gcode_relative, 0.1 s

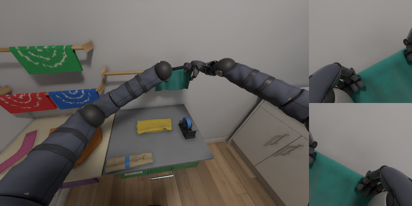R 725 -202 1146, 45 29 -84, 86 13 50, 45, tips 15 16 125, 21 77 125, 4 77 125, -13 78 122, -27 80 109. L 705 -63 1147, 51 -15 -84, -86 -12 -50, 45, tips 15 -16 125, 21 -77 125, 4 -77 126, -13 -78 122, -28 -79 110. Base. Head 0 39. Camera 136 0 1408, 78 0 -63, 0 -100 0

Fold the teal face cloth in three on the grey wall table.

T1 G91 G1 X1.4 Y0.0 Z0.2 A0.0 B0.0 C0.0 S45.7
T2 G91 G1 X0.8 Y-0.1 Z0.3 A0.0 B0.0 C0.0 S45.2
